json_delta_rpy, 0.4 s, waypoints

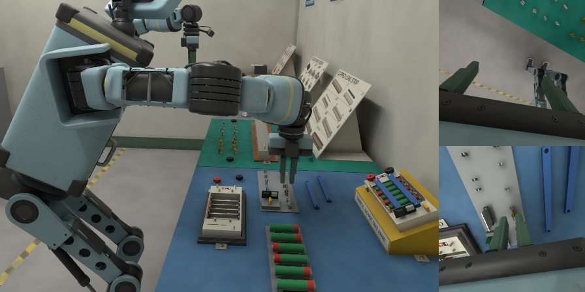R 556 -275 853, -1 -1 -100, 97 -22 -1, 14. L 364 446 1071, 0 0 -100, 0 -100 0, 110. Base. Camera 220 -1155 1257, 16 93 -32, 99 -16 2

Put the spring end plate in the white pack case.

{"right": {"position": {"x": 2.0, "y": -0.3, "z": -16.0}, "rotation": {"roll": -0.1, "pitch": -0.1, "yaw": 0.0}}, "left": {"position": {"x": 1.0, "y": 0.0, "z": 0.3}, "rotation": {"roll": -0.1, "pitch": -0.1, "yaw": 0.0}}, "base": {"forward": 0.1, "left": 0.2, "turn_left": 0.0}}
